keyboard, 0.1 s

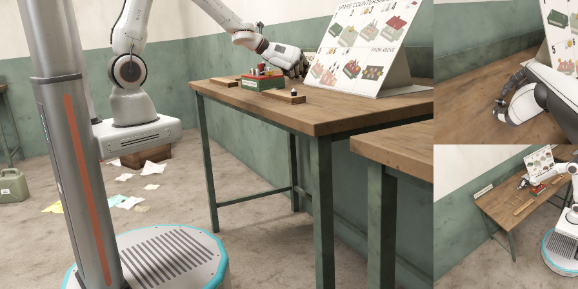R 310 183 1527, 34 79 52, 84 -1 -54, 17, tips 31 36 177, 30 93 178, 8 57 91, -14 53 84, -31 54 77. Base. Camera 1058, -3 28 96, 99 11 0

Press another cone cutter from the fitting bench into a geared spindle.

> x1 thumb 0 3 0 index 0 -2 0
